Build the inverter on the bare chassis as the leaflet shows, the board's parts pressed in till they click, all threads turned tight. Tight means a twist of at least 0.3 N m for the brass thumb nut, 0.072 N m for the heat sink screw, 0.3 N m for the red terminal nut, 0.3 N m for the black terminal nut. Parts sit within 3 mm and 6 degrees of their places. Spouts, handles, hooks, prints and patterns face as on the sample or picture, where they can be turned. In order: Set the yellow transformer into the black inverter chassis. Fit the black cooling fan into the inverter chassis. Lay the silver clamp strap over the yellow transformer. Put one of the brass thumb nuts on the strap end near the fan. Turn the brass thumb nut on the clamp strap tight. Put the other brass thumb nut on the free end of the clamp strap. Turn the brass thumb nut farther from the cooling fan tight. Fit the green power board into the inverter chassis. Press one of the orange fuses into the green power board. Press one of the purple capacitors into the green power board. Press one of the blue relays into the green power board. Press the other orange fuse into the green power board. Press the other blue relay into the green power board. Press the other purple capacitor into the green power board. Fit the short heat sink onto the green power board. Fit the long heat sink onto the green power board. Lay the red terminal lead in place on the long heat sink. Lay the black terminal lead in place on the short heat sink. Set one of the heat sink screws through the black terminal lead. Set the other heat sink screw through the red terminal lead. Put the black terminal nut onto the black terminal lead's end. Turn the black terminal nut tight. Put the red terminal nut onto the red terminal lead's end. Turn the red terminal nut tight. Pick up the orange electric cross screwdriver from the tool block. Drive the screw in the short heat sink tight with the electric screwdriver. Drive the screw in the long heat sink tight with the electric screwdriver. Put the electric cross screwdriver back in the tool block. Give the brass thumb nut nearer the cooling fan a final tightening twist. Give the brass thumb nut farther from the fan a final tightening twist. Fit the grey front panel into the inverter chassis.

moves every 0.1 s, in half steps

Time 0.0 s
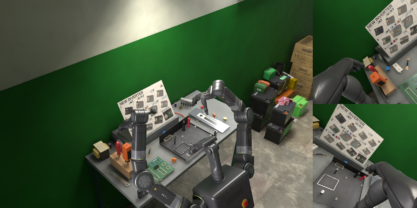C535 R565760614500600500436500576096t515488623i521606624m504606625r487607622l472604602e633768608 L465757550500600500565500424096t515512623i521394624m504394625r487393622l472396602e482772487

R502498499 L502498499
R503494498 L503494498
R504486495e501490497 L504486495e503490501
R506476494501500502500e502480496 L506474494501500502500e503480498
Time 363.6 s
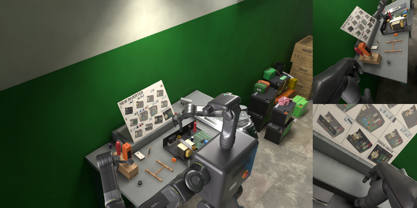C535 R533821644501600498441502580033t514506626i515564625m506544574r490540566l478539559e624766610 L450772496500600500499500400027t516482607i516424607m506457574r490460566l479461560e471737401

R486498523t504545491
R488498522t505550489
Rt505552488
Rt505553486
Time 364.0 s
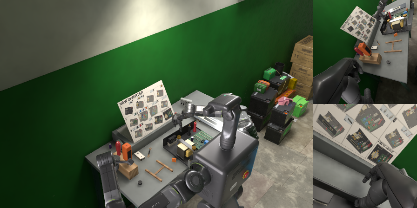C535 R533821644501600498441502580032t513506626i515564625m506544574r490540566l478539559e624766610 L450772496500600500499500400027t516482607i516424607m506457574r490460566l479461560e471737401

Rt505554485
hold
hold
Rt505553486
hold
Rt504553486
hold
hold
hold
hold
hold
hold
hold
Rt504553485
hold
hold
hold
hold
hold
hold
hold
hold
hold
Rt504553485
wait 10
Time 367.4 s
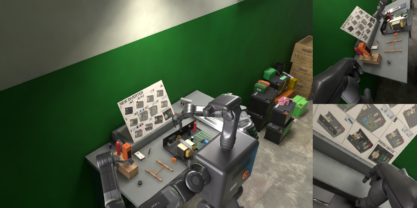C535 R533821644502600498441503581032t512507625i515564625m506544574r490540566l478539559e623766610 L450772496500600500499500400027t516482607i516424607m506457574r490460566l479461560e471737402

R496496517
R501494509
R503486505
R502472506t504548486
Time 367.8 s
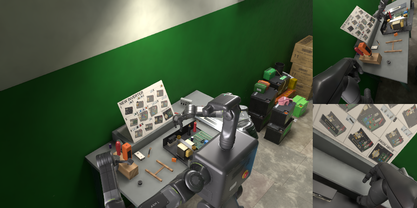C535 R535821642501600498441502581022t512516625i515564625m506544574r490540566l478539559e626766610 L450772496500600500499500400027t516482607i516424607m506457574r490460566l479461560e471737402

R498456511
R494444516505500504500e507474507
R491454515
Rt505531489
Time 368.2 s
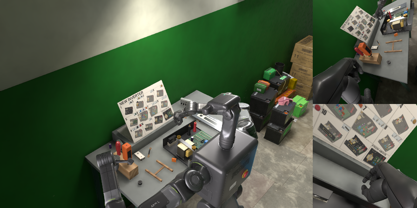C535 R535813643500600501441499581000t514552616i515564625m506544574r490540566l478539559e627762611 L450772496500600500499500400027t516482607i516424607m506457574r490460566l479461560e471738401

R497500502t501486506
Rt500475510
Rt500477509
Rt500487504
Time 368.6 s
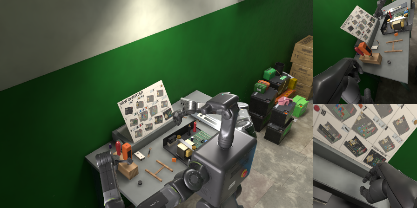C535 R534813644500600500441500581004t515535623i515564625m506544574r490540566l478539559e627762611 L449772497500600500499500400027t516482607i516424607m506457574r490460566l479461560e471738401

R503498498
R503498498
hold
R503498501
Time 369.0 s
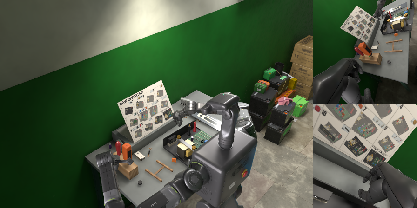C535 R535813643500600500441500581009t515530624i515564625m506544574r490540566l478539559e628762611 L449772497500600500499500400027t516482607i516424607m506457574r490460566l479461560e471738401

hold
hold
R504478500t500495500i500505500
R511458502500498500500t500492500i500508500
R536458522500492500500
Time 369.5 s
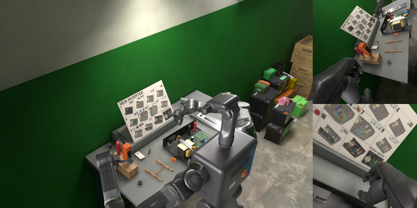C535 R536809644500600500440500580015t515526624i515568625m506544574r490540566l478539559e629760611 L449772497501600500499500400027t516482607i516424607m506457574r490460566l479461560e471738401

R563474543500484500500
R579482554500480500500
R582486554500480500500
R582486557500480500500
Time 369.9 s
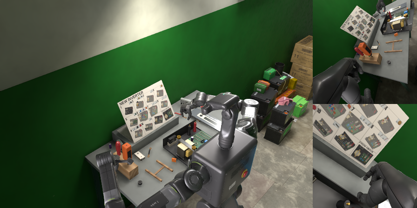C535 R551805654500600501430500572021t515522624i515572625m506544574r490540566l478539559e642755609 L450772497500600500499500400027t516482607i516424607m506457574r490460566l479461560e471738401

R575492554498480501500
R560520542500486500500
R542546528500490500500
R519550511
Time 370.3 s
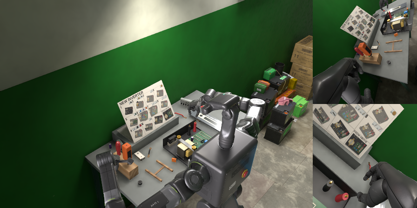C535 R564808663500600500423500563021t515522624i515572625m506544574r490540566l478539559e648753606 L450772497500600500499500400027t516482607i516424607m506457574r490460566l479461560e471738401

R505538504
R500522500
R499508498
hold
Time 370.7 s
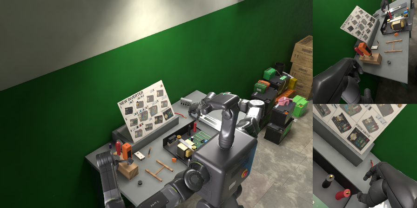C535 R565814664500600500422500563021t515522624i515572625m506544574r490540566l478539559e648755606 L450772497500600500499500400027t516482607i516424607m506457574r490460566l479461560e471738401

hold
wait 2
R498498501
R496498500
R496498500
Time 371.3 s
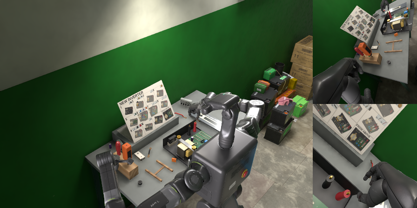C535 R564814664500600500422500563021t515522624i515572625m506544574r490540566l478539559e648755606 L450772497500600500499500400027t516482607i516424607m506457574r490460566l479461560e471738401

hold
hold
R502510499
R502522499
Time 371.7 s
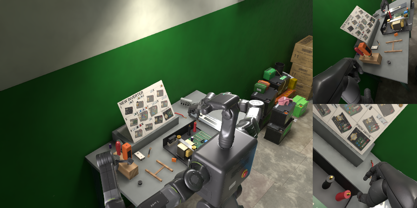C535 R564816663500600500422500563021t515522624i515572625m506544574r490540566l478539559e647755606 L450772497500600500499500400027t516482607i516424607m506457574r490460566l479461560e471738401

R500526500
R501524502
R498522501e492504503
R495516503e491502504
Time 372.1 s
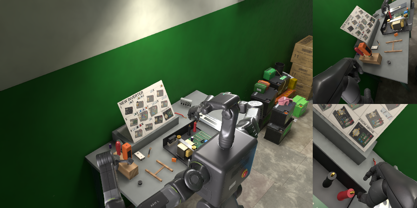C535 R564821664500600500422500563021t515522624i515572625m506544574r490540566l478539559e646757606 L450772497500600500499500400027t516482607i516424607m506457574r490460566l479461560e471738401

R492508505e489502505
R490502506
R488498508
R489496509
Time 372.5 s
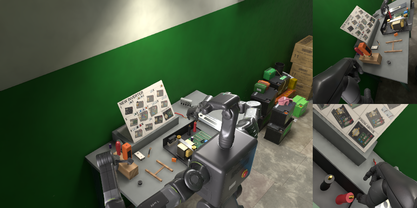C535 R562822665500600500422500563024t515519625i515572625m506544574r490540566l478539559e644757607 L450772497500600500499500400027t516482607i516424607m506457574r490460566l479461560e471738401

R489496509
R488496510t500506499
R488496510t500509499
R486496511t500512499
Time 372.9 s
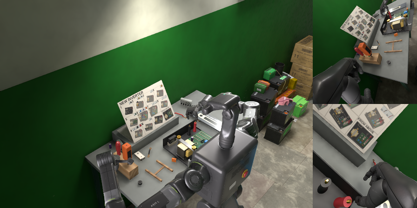C535 R561821667500600499422501563032t515511625i515572625m506544574r490540566l478539559e642758608 L450772497500600500499500400027t516482607i516424607m506457574r490460566l479461560e471738401

R484496512t500515499
R483496514t500519498
R481494515t500523497
R479494516t500527497
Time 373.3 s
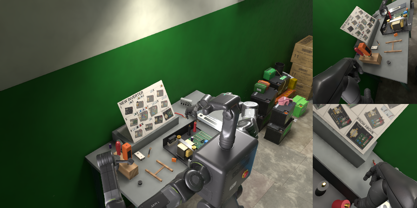C535 R560821668501600499423501563037t516506625i515572625m506544574r490540566l478539559e639759608 L450772496500600500499500400027t516482607i516424607m506457574r490460566l479461560e471738401

R478492517t500531496
R476492518t500535495
R479492518t499537494
R480490517t499538493
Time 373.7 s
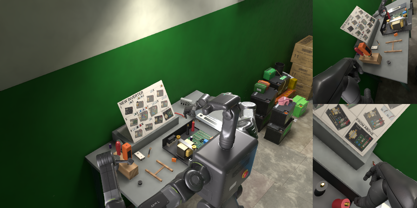C535 R557821669501600499422501563033t518510625i515572625m506544574r490540566l478539559e636760609 L450772496500600500499500400027t516482607i516424607m506457574r490460566l479461560e471737401

R484490515t498539492
Rt498538491
Rt497537490
Rt496534490
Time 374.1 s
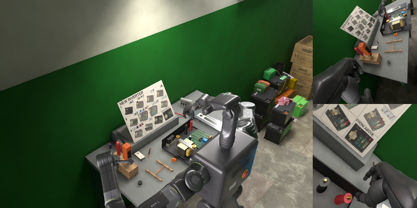C535 R556821669501600499422501563020t519522625i515572625m506544574r490540566l478539559e635760609 L450772496500600500499500400027t516482607i516424607m506457574r490460566l479461560e471737401

Rt495531490
Rt495528490
Rt496524491
R493492512t496520492
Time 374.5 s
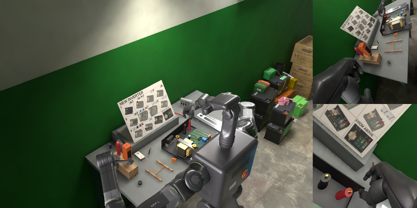C535 R555821670501600499422501563011t515531623i515572625m506544574r490540566l478539559e635760610 L450772496500600500499500400027t516482607i516424607m506457574r490460566l479461560e471738401

Rt497517494
Rt498513495
Rt499508497
Rt502498501
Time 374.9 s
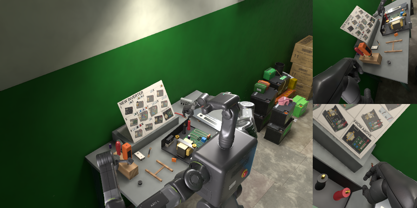C535 R555821671500600500422500563001t511542618i515572625m506544574r490540566l478539559e635760610 L450772497500600500499500400027t516482607i516424607m506457574r490460566l479461560e471738401

Rt503492503
Rt504489504
Rt505487504
Rt505487503
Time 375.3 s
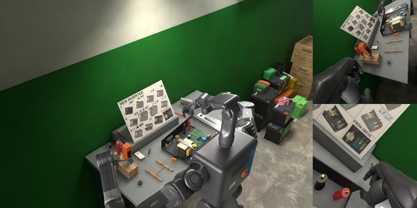C535 R555820671500600500422500563014t513529623i515572625m506544574r490540566l478539559e635760610 L450772497500600500499500400027t516482607i516424607m506457574r490460566l479461560e471738401

R499490498t505489502
R501468502t502493501
R501440502t499497501
R502414499
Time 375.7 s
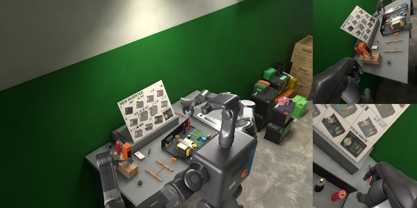C535 R554812671500600500422500563022t516521625i515572625m506544574r490540566l478539559e636758610 L449772497500600500499500400027t516482607i516424607m506457574r490460566l479461560e471738401

R496408483500498500500
R486422452500494500500
R477450424499492498500
R471480407500490500500
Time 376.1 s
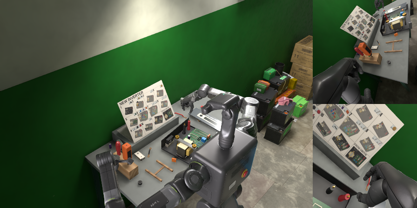C535 R551798660500600500420500560022t515521625i515572625m506544574r490540566l478539559e639753610 L450772497500600500499500400027t516482607i516424607m506457574r490460566l479461560e471738401

R469502396500488500500e520492494
R470512393499486498500
R469510396497488499500
R467512393498488501500
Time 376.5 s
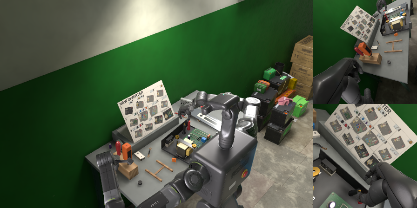C535 R545800640500600500415500553022t515521625i515572625m506544574r490540566l478539559e642753609 L450772497500600500499500400027t516482607i516424607m506457574r490460566l479461560e471738401

R468512395498488501500
R468512395500488500500
R468512395500488500500
R466510396500486500500
